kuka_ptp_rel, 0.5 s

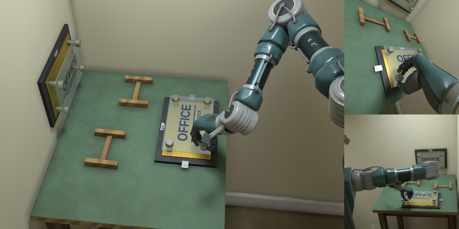R joints 75 92 -111 137 29 -84 122, 322 -379 907, 0 1 -100, 47 -88 -1, 24, tips 8 27 123, 25 65 125, 7 66 125, -10 42 57, -22 41 52. Torso joints 750. Base. Camera 597 399 1919, -15 -67 -73, -98 21 1

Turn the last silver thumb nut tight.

PTP_REL {A1 0.28, A2 5.48, A3 -1.36, A4 0.82, A5 -5.05, A6 11.09, A7 -12.79}
GRIP(26.9)
SET_thumb({thumb_x 3.3, thumb_y 1.2, thumb_z 1.0})
SET_index({index_x -1.7, index_y -0.4, index_z 0.2})
SET_middle({middle_x -0.5, middle_y -1.4, middle_z 0.6})
SET_ring({ring_x 0.1, ring_y -0.9, ring_z 5.8})
SET_little({little_x 0.2, little_y -1.1, little_z 4.7})
SET_torso({t1 -1.8})
